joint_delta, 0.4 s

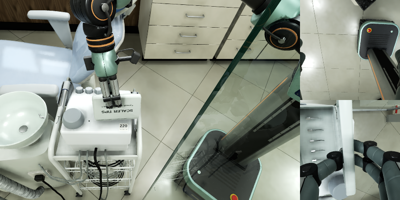R joints -15 109 86 -46 70 123, 470 -504 988, 15 36 -92, 66 66 37, 0, tips 0 -7 145, 12 8 146, -12 7 146. L joints 13 121 139 -59 77 -49, 314 326 1046, 0 0 -100, 0 -100 0, 126, tips 0 75 145, 12 -74 147, -12 -74 147. Torso joints 622. Camera 687 -294 1424, -53 -26 -81, -59 79 13

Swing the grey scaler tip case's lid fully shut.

R556429499466521500501t500522487i500482491m500481490 L500499500499500500500
